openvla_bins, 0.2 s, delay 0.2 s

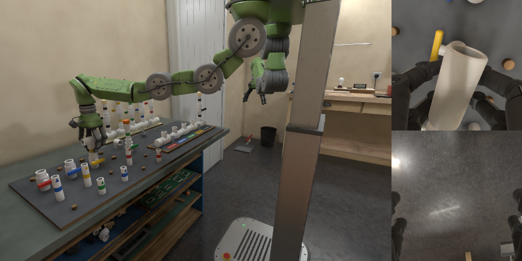R 418 -208 1425, 2 95 32, -74 -20 64, 126, tips 18 -74 147, 18 74 147, -18 74 147, -18 -74 147. L -423 70 836, 2 95 31, -95 -8 30, 16, tips 18 14 146, 18 -17 146, -18 -7 143, -18 7 143. Base. Camera 417, -2 -95 -31

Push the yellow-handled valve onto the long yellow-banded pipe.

128 128 128 128 128 128 255 128 128 128 128 128 128 128 128 128 128 128 128 128 118 125 128 128 128 1 128 128 128 128 128 128 128 128 128 128 128 128 128 128 128
